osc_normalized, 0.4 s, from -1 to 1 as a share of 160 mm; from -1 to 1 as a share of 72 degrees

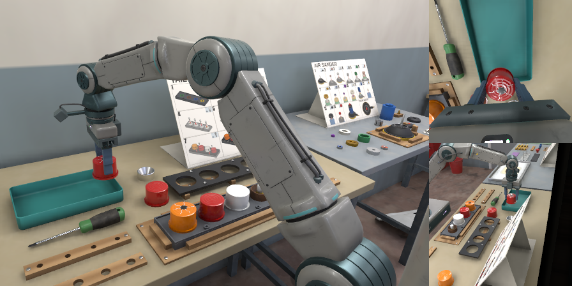R 653 166 948, 0 -1 -100, 100 -4 0, 57. Base. Camera -117 388 1351, 74 -55 -40, -57 -82 6

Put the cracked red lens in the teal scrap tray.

[0.078, 0.108, -0.016, -0.002, 0.004, -0.007, 0.14, 0.000, 0.000, 0.000]
